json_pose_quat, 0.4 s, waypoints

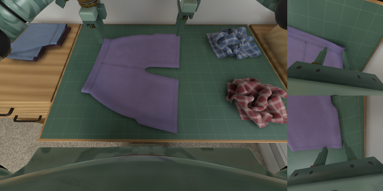R 688 -158 852, -1 1 -100, 100 -3 -1, 50. L 637 183 853, 0 0 -100, 100 -2 0, 50. Base. Head 0 66. Camera 209 0 1173, 41 0 -91, 0 -100 0
{"right": {"position": [0.688, -0.158, 0.852], "rotation": [0.004, -0.716, -0.698, -0.001], "gripper": 0.050}, "left": {"position": [0.637, 0.183, 0.853], "rotation": [0.001, 0.716, 0.698, -0.001], "gripper": 0.050}, "base": [0.000, 0.000, 0.000], "head": [0.002, 1.151]}

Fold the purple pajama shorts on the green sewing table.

{"right": {"position": [0.700, -0.157, 0.846], "rotation": [0.001, -0.760, -0.650, -0.005]}, "left": {"position": [0.654, 0.180, 0.842], "rotation": [0.004, 0.759, 0.651, 0.002]}, "head": [0.002, 1.149]}
